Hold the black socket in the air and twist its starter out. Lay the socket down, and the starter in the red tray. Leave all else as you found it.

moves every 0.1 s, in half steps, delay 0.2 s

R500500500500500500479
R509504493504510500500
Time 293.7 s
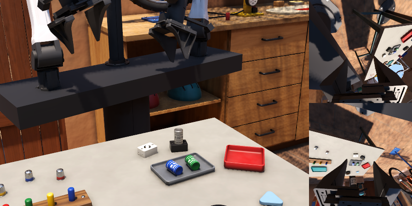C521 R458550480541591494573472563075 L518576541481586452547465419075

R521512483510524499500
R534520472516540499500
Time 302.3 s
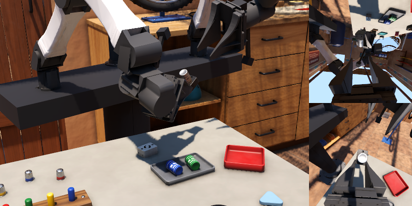C521 R519575472557550565575501434028 L528556473417529452555519418046

hold
hold
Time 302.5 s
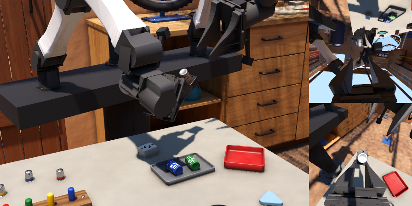C521 R519575472557550565575501434028 L527556473417529452554519418046

hold
L473532490492512501492
L455548479482516499500
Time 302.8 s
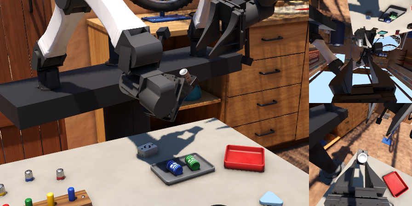C521 R519575472557550565575501434028 L527556473417529452554519418046

L442568470484514499500
R506502504 L434584468492510497500
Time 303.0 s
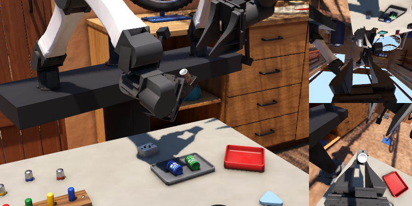C521 R519575472557550565575501434028 L527556472417528452554518418038

L437582476500504500500
L447572480504502500500
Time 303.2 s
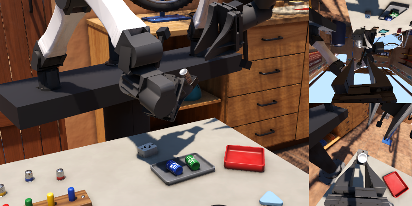C521 R519575472557550565575501434028 L523559470415527454551514415038

L463556488
L476544492504498500500
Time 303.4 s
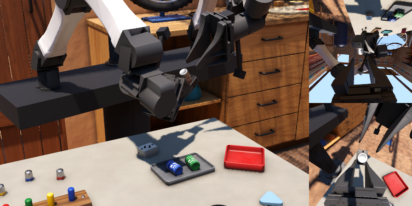C521 R519575472557550565575501434028 L518564469414527456548513414038

L486538495
L492536497506498500500
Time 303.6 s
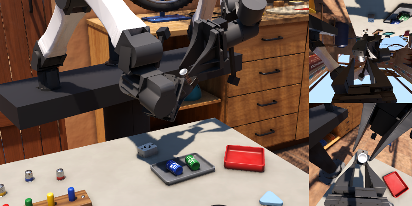C521 R519575472557550565575501434028 L515566468414526457548514413038

L496534500
hold
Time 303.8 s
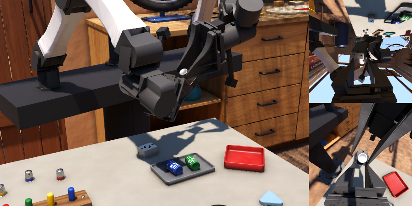C521 R519575472557550565575501434028 L514567468414526456548513413038

hold
hold
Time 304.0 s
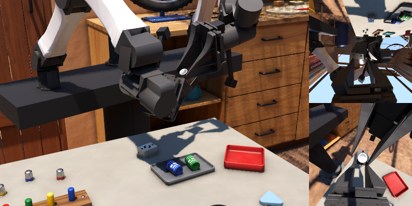C521 R519575472557550565575501434028 L514567468414526456548513413038

L496532500506498498462
hold
hold
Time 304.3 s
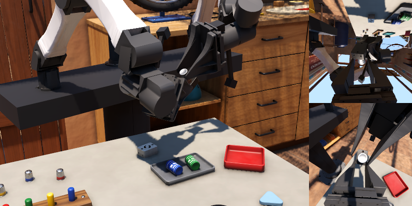C521 R519575472557550565575501434028 L514567468414526456548514413038

hold
R506500500502502498500 L496518498500494498500
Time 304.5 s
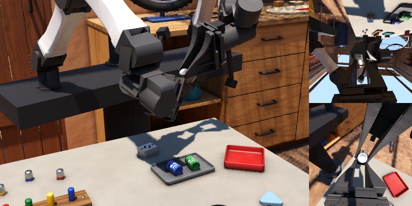C521 R519575472557550566575501434028 L514567467414526455549513414020

R506496494500508500500 L499496486490484493500
R507492492500512502500 L503482478481472489500
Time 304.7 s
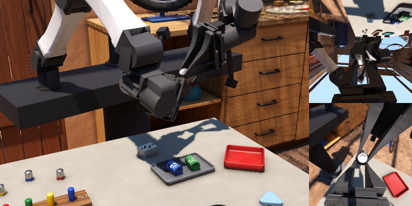C521 R519575472557550566575501434028 L514567467414526455549513414020

R508488495504516504500 L508470474473460484500
R508480495506518504500 L510456473467450480500
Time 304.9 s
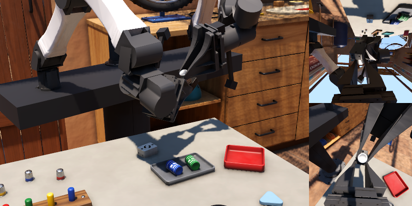C521 R519577472557551565575501434028 L514569467416526453551511415020

R509472493506518502500 L512446471461444479500
R509470493506518502500 L514444473459442477500
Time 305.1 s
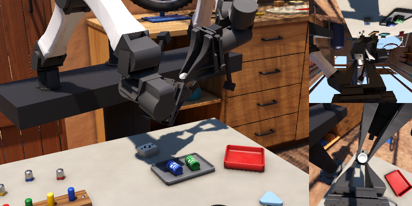C521 R518578472558551564573504431028 L515570467421528445559506419020

R508474495508518505500 L514448475459440477500
R506478496508518505500 L514450477459440477500
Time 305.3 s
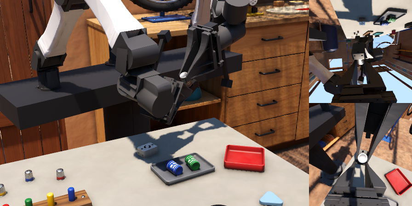C521 R519577472559551562570505429028 L515569467430529434568498427020

R506478496508518505500 L515450481457440477500
R504478498508518505500 L517452483457442477500
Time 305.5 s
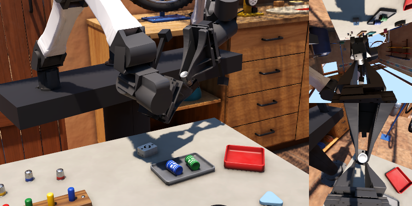C521 R519577472560552561568508427027 L516568467441528425576490436020

R504476498508518503500 L519456487459442477500
R504476498508518505500 L519464491462442475500
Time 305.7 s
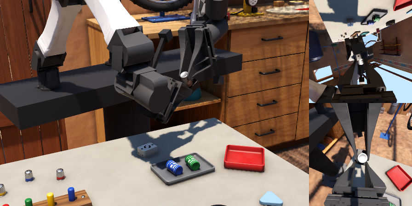C521 R518577472561552560565510425027 L516568467452527416583482447020

R504474498508518503500 L518470493464442476500
R506472498508518503500 L520472495464442476500
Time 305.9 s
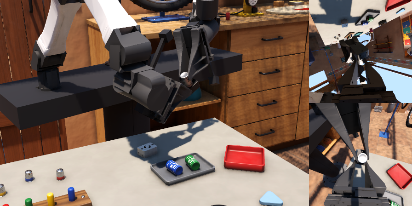C521 R518577472562552558562512423027 L517569467463524410587474458020

R506472498510518503500 L520472497464442476500
R504474500508516503500 L512480499469454478500
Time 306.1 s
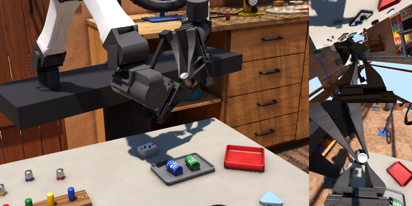C521 R518577472563553557559514421027 L517568467476521405590467470020

R502478504508510503500 L496498500479472485500
L486508501489488491500
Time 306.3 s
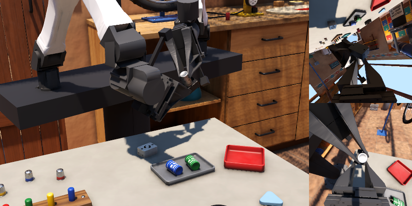C521 R518576472565553555557515419027 L517567467488516402590461483020

hold
R499482508
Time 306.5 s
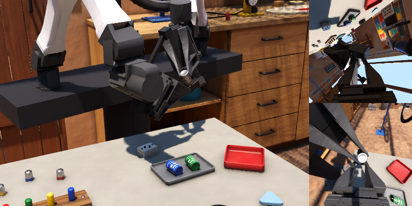C521 R518576472565553554555516418027 L517567467494513401590458489020

hold
hold
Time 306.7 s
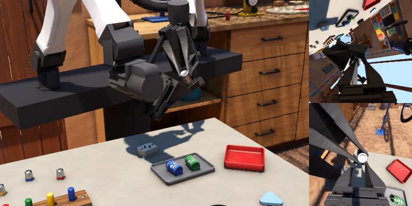C521 R518576472565553554555516418027 L517567467495512401590457491020

R500502506500504506500 L488472493484496499500
R498518504495504510500 L491442487472488498500
R498522506497504514500 L489428485464482498500
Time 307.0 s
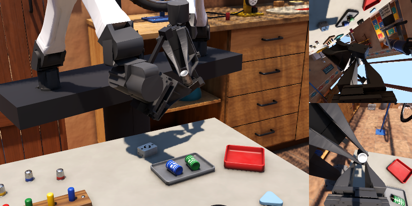C521 R518576472566553554555516418027 L517567467496512401590457491020

R497522508499506514500 L485420485460480497500
L485420485460482497500
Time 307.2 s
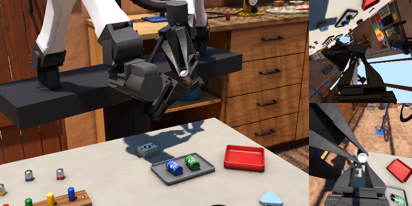C521 R518576472566553554554516417027 L517567467499511401590456495020

R497518508499506514500 L483424483462484498500
R500516506499508514500 L483426483464484498500
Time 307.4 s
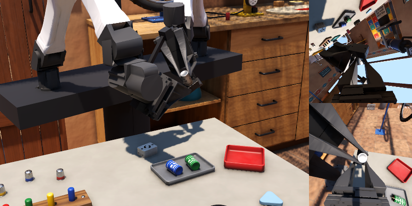C521 R518577472566553553553517417027 L517567467505509400589454500020

L483430481468486498500
R499516508501506512500 L477432480470492500500
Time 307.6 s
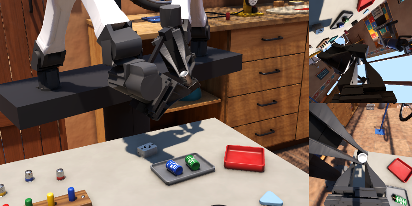C521 R518577472566553553553517417027 L518567467509506401587452505020

R500510506 L481450485478496501500
R502500502498502504500
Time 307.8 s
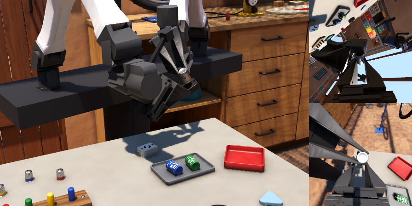C521 R518579473565555552551520416027 L515561466510498401587453510020

hold
hold
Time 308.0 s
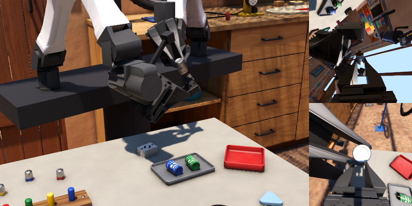C521 R518579473565555552550521416027 L514558465511494401588453512020

L496506496
R498498502498502502500 L496506496498500498500
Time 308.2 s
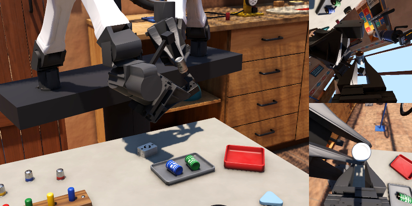C521 R518579473565556552550521416027 L515558465511494401588453512020

R486506495507508509500 L492512497505506492500
R471516486517516515500 L490518497513512483500
R450522473529524522500 L497530484524522476500
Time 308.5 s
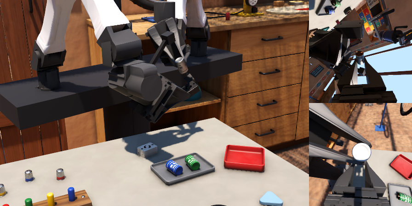C521 R518579473565556552549521416027 L515558465511494401587453512020

R430524461534530526500 L508544466532528470500
R417526452534534526500 L524546447534532470500
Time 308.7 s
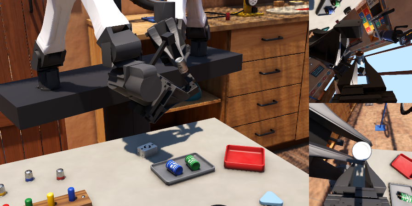C521 R517580472565556552547524415027 L514559465509495401587451511020

R415528454529530522500 L541542431534532470500
R426528467509516515500 L547550429534532472500
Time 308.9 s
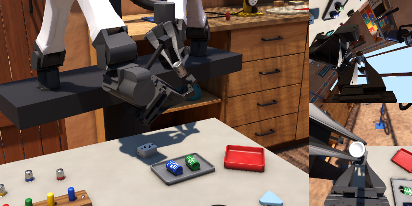C521 R512581468566556550539532414027 L514562464503502400584445501020

R443526476486502507500 L544570435538534472500
R463522490466486502500 L538592446544536471500
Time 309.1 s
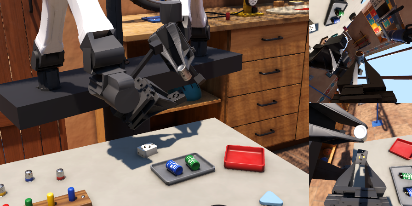C521 R506583464567556548530539413027 L519561458499506400581441495020

R478520497454478499500 L533602456546536471500
R486516499446472498500 L533600462544536473500
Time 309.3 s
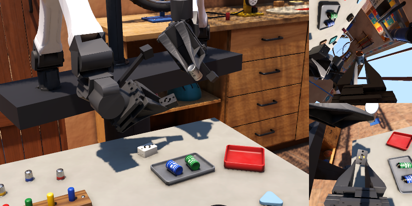C521 R502584461568557546528538412027 L524562452494511401577437488020

R492512495440470502500 L534596466542536473500
R497512488439470508500 L536594470540536473500
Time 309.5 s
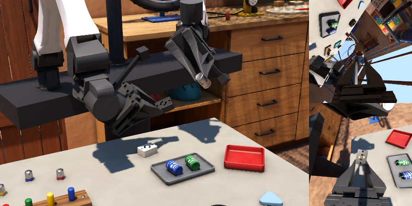C521 R501586462566561544532531410027 L527566449488520403572434478020

R507518482443474518500 L538596472540538473500
R524534477452480529500 L540598477540538475500
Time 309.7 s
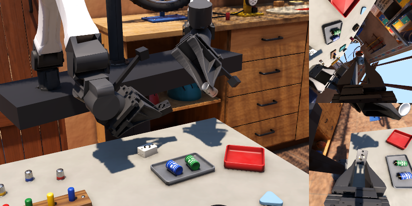C521 R500587461563566541537521409027 L530570445484528405566432468020

R542548467459488539500 L541598483540538475500
R559556458463496538500 L543594489538538474500
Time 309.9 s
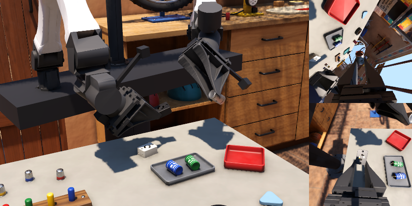C521 R500589461558572537542512410027 L533574442479535409560431460020

R563572458472502534500 L543584493536536476500
R546590471 L538572495530534478500
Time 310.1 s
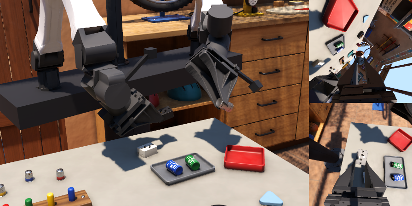C521 R504590460551580532545506411027 L537578439475542413553430452020

R525596484491506517500 L532562496523530481500
R509588491497504510500 L524562498515524487500
